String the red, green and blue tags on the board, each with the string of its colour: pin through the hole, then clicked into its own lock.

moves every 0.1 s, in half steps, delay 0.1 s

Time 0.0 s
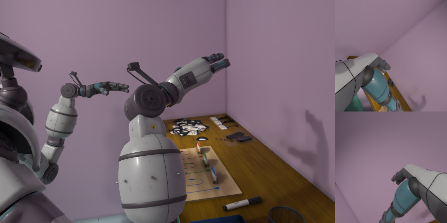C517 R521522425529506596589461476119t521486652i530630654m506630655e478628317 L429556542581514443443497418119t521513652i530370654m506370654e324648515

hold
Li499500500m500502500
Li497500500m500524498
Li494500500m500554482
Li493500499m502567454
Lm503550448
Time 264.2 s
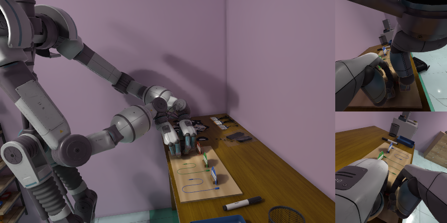C517 R501630499520597513516510402000t523548634i527566636m509556579e404588438 L509633500483594470458520588000t524449632i530435637m509444579e426557608

Ri504482488 Lt504487493i503518487
Rt504520488i504481487 Lt504489495i504515489m500501501
Rm500500501 Lt504492497i503513492m500501502
Rt504521488i504480486 Lt503495498i502510493m500501504
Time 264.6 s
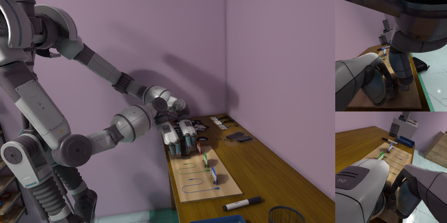C517 R501630499520597513516510402000t523548634i527566636m509556579e404588438 L509633500483594470458520588000t523449631i528435637m509444579e426557608

R502500499503502501500 L499500503497500499500t503498500i502508495m500501504
R501500497504504500500t505522487i505479485 L499500503496496500500t502500501i501506496m500501505
R499498498507504501500 L499498503494494501500e489500508
R499496498510504502500t505523486i505478484m500500499 L499496503491492500500t501498500i501505496m500500504
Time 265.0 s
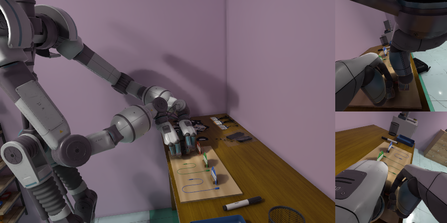C517 R501630499520597515515512402000t523548634i528567637m509556580e404588439 L509633500483593469457522588000t523450632i528435637m509446584e425558608

R500496500512506501500t504520488i504481487 L500494504488490499500
R497500499513506500500t503516491i503484490m500501497e491504496 L497500504489488501500t501498499
R499498498512506501500t503512493i503488492 L499498503491488500500
R501498497510506502500i502487492m500500499 L501498502491490500500
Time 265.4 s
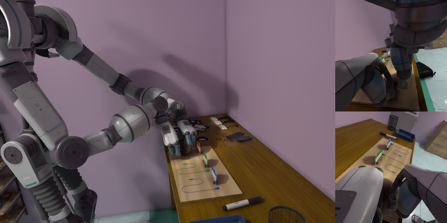C517 R501629499520595523511521403000t523548634i528567637m509556578e401589438 L509632500486591460450528582000t524450632i528434637m509446587e421559610

R500500500507504501500t502511494i500488492 L499502503494494501500
Rm500500501
Rt503510495i497490493m500500501
Rt504512494i501487492 Li501505497
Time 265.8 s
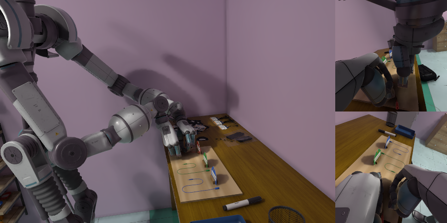C517 R501629499520594526508525404000t522552631i529564635m509556578e400590438 L509632501487589456447531579000t524450632i528435636m509446587e418560610

R500502500t505515492i503485490
hold
Rt505516492i503485490m500500501
Rt505515492m500500502 Lm500500499
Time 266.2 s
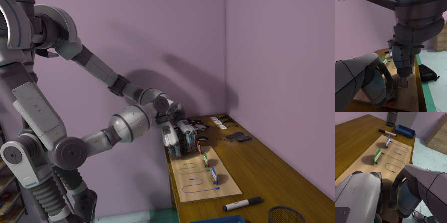C517 R501629499520594526508525404000t522552632i529564635m509556578e400590438 L509632501487589457447531579000t524450632i528435636m509446587e418560610

Rt505511495i502489493m500500499
Rt504507496i502493495m500501497
Rt504504498i502496497
Rt503501499i501498498m500501497
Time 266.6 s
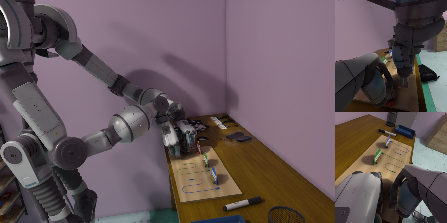C517 R501629499520594526508525404000t521552632i528564635m509556578e400590438 L509632501487589457447531579000t524450632i528435636m509446587e418560610

Rt502498500i499501500m500501497
Rt501498500i499502500m500499501
Rt501497501i500502500m500498504 L501494502501502502500
Rt501494501i500506500m500498509 L502486504502506504500
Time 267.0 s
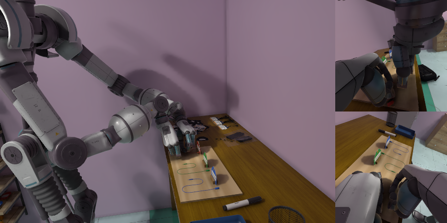C517 R501629499520594526508525404000t523550632i529566636m509557575e400590438 L509632501487589457447531579000t524450632i528435636m509446587e418560610

R499498503498498496500t500490501i499510500m500498512 L509474509502512508500m500500499
R495494507494498492500t500491501i498510500m500499508 L515466515505518513500
R493492513490492490500i498506500m500500508 L518462522505524518500m500500498
R494490519488486486500t501499500i499501500m500500506 L524464528506528520500
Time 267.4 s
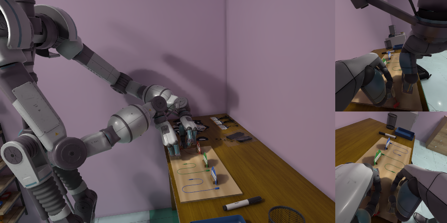C517 R500628500523594524511522403004t523540633i528576635m509554587e400590438 L511626503477589461453525585000t524450632i528435636m509446586e423557610

R497494524488480486500 L524470528506526520500
R500496530489474488500 L519476524504522516500
R503500530490472490500e516494480 L510484515503514510500m500500501
R504500529491472491500t500501500 L504492507503506505500
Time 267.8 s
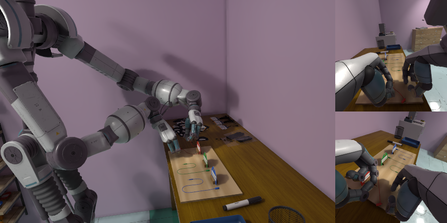C517 R500627505529594520528511405004t524540633i527576635m509554592e400590436 L514620509460586468465518592000t524450632i528435636m509446585e434552604

R507502530492470493500i499499500
R511504528491472496500
R509508520493478499500 Lm500500498
R508506514496484500500 Lm500500497
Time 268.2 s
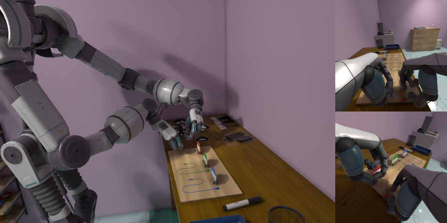C517 R502628511529594519545504411003t524541633i526576635m509554593e404588433 L514619510459586469466517593000t524450632i528435636m509446585e436551603

R506504508498490501500
hold
R500500500500498500500 Lm500499499
hold
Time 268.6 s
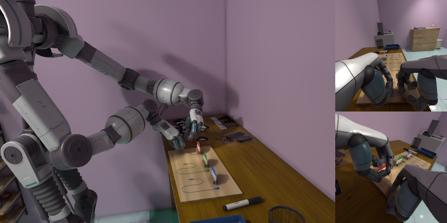C517 R503629513527594519552502415003t524541633i526575635m509554593e406587432 L514619509459586470466517593000t524450632i528435636m509446583e436551603

hold
hold
hold
hold
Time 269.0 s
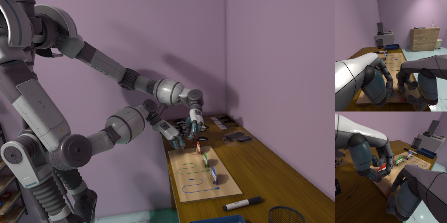C517 R503629513527594518553501415003t524541633i526575635m509554593e406587432 L514619509459586470466517593000t524450632i528435636m509445582e436551603

Lm500500499
hold
hold
hold
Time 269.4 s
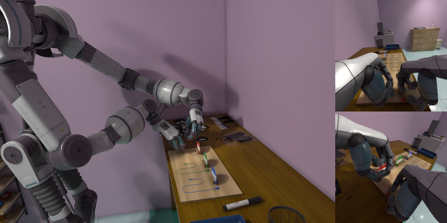C517 R503629513527594519553501415003t524541633i526575635m509554593e406587432 L514619509459586470466517593000t524450632i528435636m509445581e436551603

hold
hold
hold
hold
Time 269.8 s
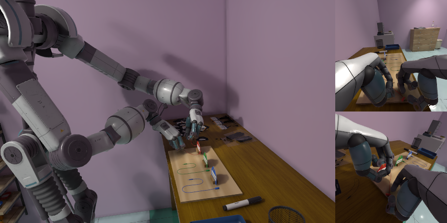C517 R503629513527594519553501415003t524541633i526575635m509554593e406587432 L514619509459586470466517593000t524450632i528435636m509445581e436551603

hold
hold
hold
hold
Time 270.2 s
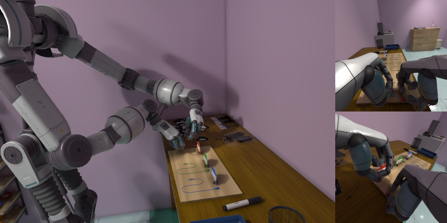C517 R503629513527594519553501415003t524541633i526575635m509554593e406587432 L514619509459586470466517593000t524450632i528435636m509445581e436551603

hold
hold
hold
hold
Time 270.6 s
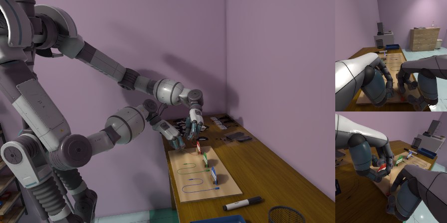C517 R503629513527594519553501415003t524541633i526575635m509554593e406587432 L514619509459586470466517593000t524450632i528435636m509445581e436551603

hold
hold
hold
hold
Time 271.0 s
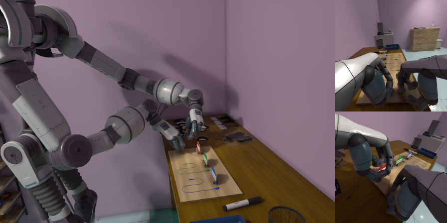C517 R503629513527594519553501415003t524541633i526575635m509554593e406587432 L514619509459586470466517593000t524450632i528435636m509445581e436551603

hold
hold
hold
hold
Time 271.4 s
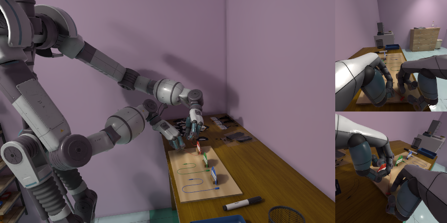C517 R503629513527594519553501415003t524541633i526575635m509554593e406587432 L514619509459586470466517593000t524450632i528435636m509445581e436551603

hold
hold
R502504499500496500500
R502508499498492501500
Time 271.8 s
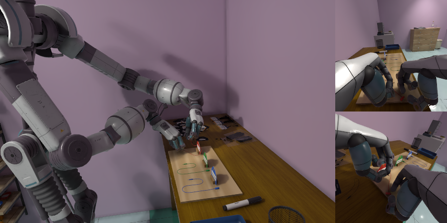C517 R503629513527594519553501415003t524541633i526575635m509554593e406587432 L514619509459586470466517593000t524450632i528435636m509445581e436551603

R504510500497492499500
R504510500497492499500
R502510499500494500500
R502506499
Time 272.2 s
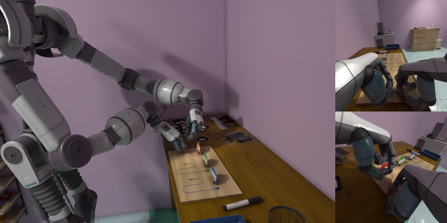C517 R504631513526595518558500418003t524541633i526575635m509554593e406587430 L514619509459586470466517593000t524450632i528435636m509445581e436551603

hold
hold
R500502500
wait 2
Rt500501501
R502500499t500503501i500496500
R505500497t500504501i500495500
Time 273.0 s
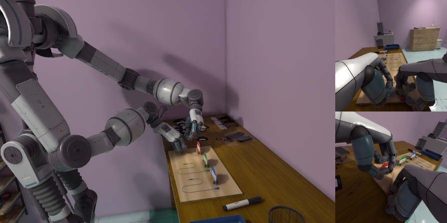C517 R504631513526595519558500419003t524541633i526575635m509554593e406587430 L514619509459586470466517593000t524450632i528435636m509445581e436551603

Rt500504500i501495500
R503502496t500504500i501495500 L502500499
Rt500503500i501495500e506496494
Rt500503500i501495500
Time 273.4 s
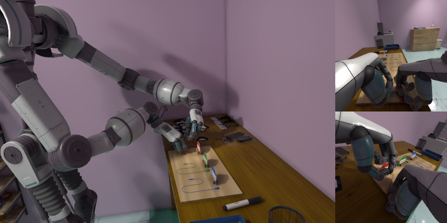C517 R504631512526595519558500419000t524545633i527571636m509554593e406587429 L514619509459586470466517593000t524450632i528435636m509445581e436551603

Rt500499500i500499499
Rt500503498i500496497m500500499
Rm500500497
Rm500500496
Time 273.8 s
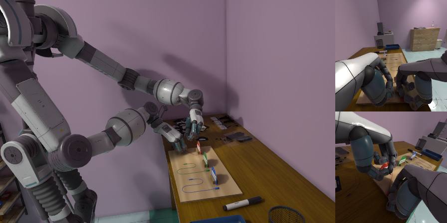C517 R504631512526595519558500419000t525547633i528567635m509554592e407586429 L514619509459586470466517593000t524450632i528435636m509445581e437551603

Rm500500496
Ri501496499m500500497 L500500500
Rm500500497
Rm500500496
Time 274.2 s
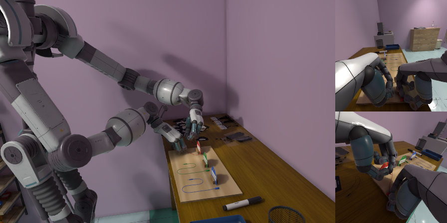C517 R504631512526595519558500419000t524547633i528567635m509554588e407586429 L514619509459586470466517593000t524450632i528435636m509445581e437551603

hold
hold
R499500498503506501500
R496498493506514503500 L500502500
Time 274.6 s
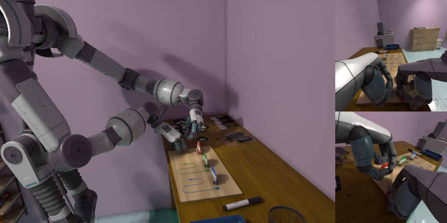C517 R504631512526595519558500419000t524547633i528567636m509554584e407586429 L514619509459586470466517593000t524450632i528435636m509445581e436551603

R492498489509522504500t500504499 L496508497499500494500
R489496488512528505500m500501499 L491516491499498489500e485504515
R489496488510532506500t500503499m500501498 L484526488500496484500
R491496487508536507500t501504498 L483532484503496480500
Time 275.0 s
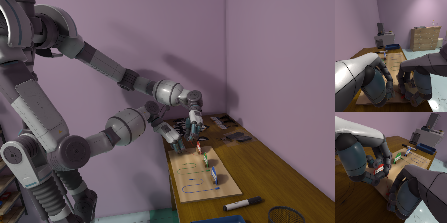C517 R503631510526594522546508411000t524547633i528566636m509554584e404588432 L514621509462587469467518592000t524450632i528435636m509445581e435552604

R491498487506536506500i501496498m500500497 L483536482508498482500
R491500487504534507500t501505497i501495497e496500536 L484538479513500486500
R494502485498534505500t501506497i501494497m500501497e504496537 L488532482514500492500
R496504484493534504500i501494496e507496539 L492526489516500496500
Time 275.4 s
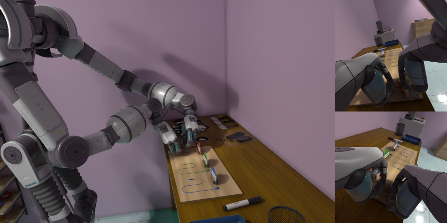C517 R501630507527594520521515403000t524547633i528566636m509555581e401589439 L511629505473593474468517593000t524450632i528435636m509445581e432554606

R495506487491528505500t501507497i501493496e512494530 L494520494513500500500
R496504493493520504500t501506497i501494496e516492517 L499512498509500500500
Re513494507
Rt500505498i500496498
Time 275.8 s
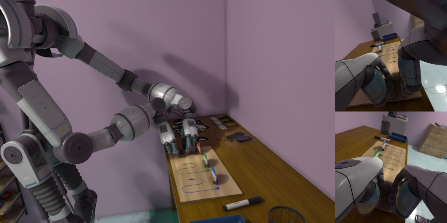C517 R500631504528595511501511401000t524547633i528566636m509556579e403588445 L510633504475595483468509594000t524450632i528435636m509445581e433553605

Rt500503499i499497499 Lm500500501
R500500500500500500500t500504498i500497498m500499501
Ri501496498
Ri501497498m500499500 L500500500
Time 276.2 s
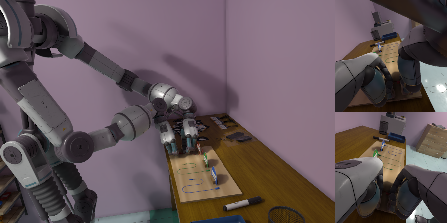C517 R500631503528595510500510401000t524547633i528566636m509556579e404588445 L509634504475595483468508594000t524450632i528435636m509445582e434553605

Rt500503498
Rm500500501 L499496503503498501500
Rm500500502 L499496507503496501500
Ri500498499 L498496513503492501500
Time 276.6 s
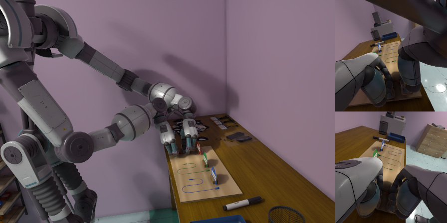C517 R500631503528595510499510401000t524547633i528566635m509555579e404588445 L509633504474595484467507594000t524450632i528435636m509445582e434553605

L496500514504492500500
L497504511504494500500
L499506507504496500500
L499506503503498501500
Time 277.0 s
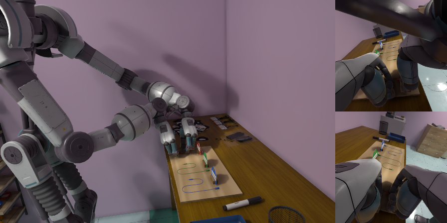C517 R500631504528595510500510401000t524547633i528566635m509555581e404588445 L509633506475596485463505593000t524450632i528435636m509445582e432552608

hold
hold
Lt501499500i501503498
Lt500499500i500501500
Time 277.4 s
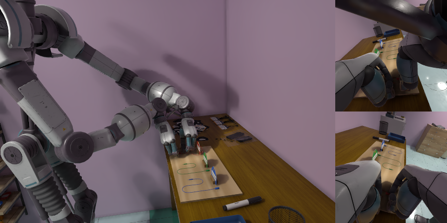C517 R500631503528595510500510401000t524547633i528566635m509555581e404588445 L509634507475596486462504592000t524451632i528435636m509445582e432551608

Lt500502500i500497500m500500502
L500500500t500506501i499493500m500501506
Lt501510501i499491499m499500507
Lt501507501i499492499m499500507
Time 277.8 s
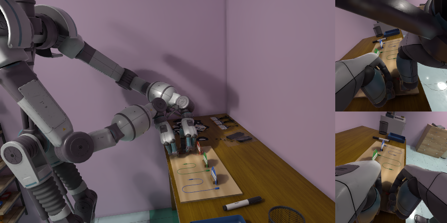C517 R500631503528595510500510401000t524547633i528566635m509555581e404588445 L509634507475596486462504592000t523452632i528432636m509445584e432551608

Lt500505501i499496500m500500505
Lt500503501i500499500
Lm500500502
hold
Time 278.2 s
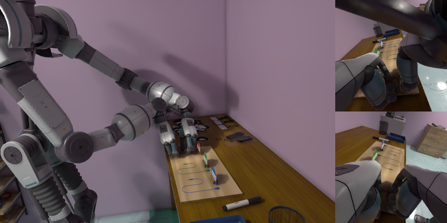C517 R500631503528595510500510401000t524547633i528566635m509555581e404588445 L509634507475596486462504592004t524459633i526425636m509445592e432551608

L500500500501502502500
L502498499502510504500
L504498498502516504500
L505500497502516504500
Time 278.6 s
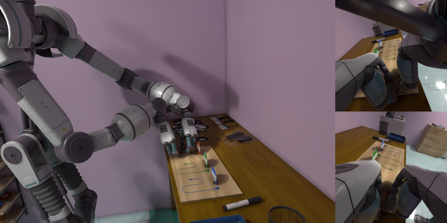C517 R500631504528595510500510401000t524547633i528566635m509555581e404588445 L509633507473596487465503593005t524461633i527425636m508445593e433551607

L505502497503512505500t500498500
L504506500504506503500
Lt500497500
L500504500
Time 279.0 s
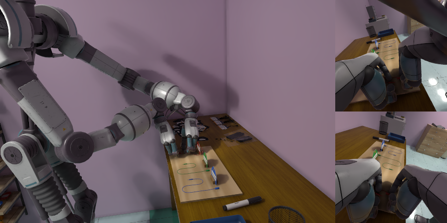C517 R500631503528595510500510401000t524547633i528566635m509555581e404588445 L510634507470595491473500596005t524460633i527425636m508445593e437551603

Lt499499500
hold
hold
L503500496500504500500
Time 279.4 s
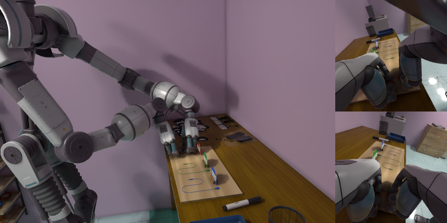C517 R500631504528595510500510401000t524547633i528566635m509555581e404588445 L510634507470595492473500596002t525458633i527425635m508445593e437551603

L503496496500508500500t499500501
L504498495500508500500i499500500
L505500497500506500500
L502504499
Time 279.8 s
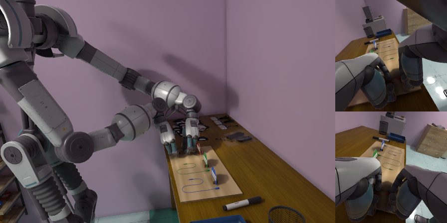C517 R500631503528595510500510401000t524547633i528566635m509555581e404588445 L510633506470595493478500597003t524458634i527425635m508445593e439551601

L500508500
Lt500501500
R500502500 Lt500501500
hold
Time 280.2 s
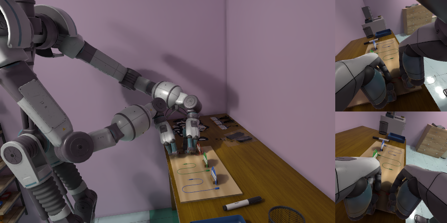C517 R500631504528595510500510401000t524547633i528566635m509555581e404588445 L511634506470595493478500598002t524458633i527425635m508445593e439551600

hold
Lt500498501i500503500
Lt500496501i501505500
hold
